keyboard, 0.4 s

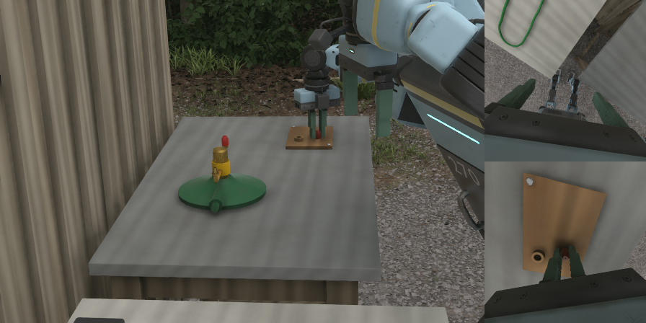R 171 668 2035, 0 100 -1, 95 0 31, 15. L 175 370 1192, 0 100 0, -27 0 96, 110. Base. Camera 693, -1 34 94, 100 4 0

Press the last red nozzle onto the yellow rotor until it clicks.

R> a1 r12 x15
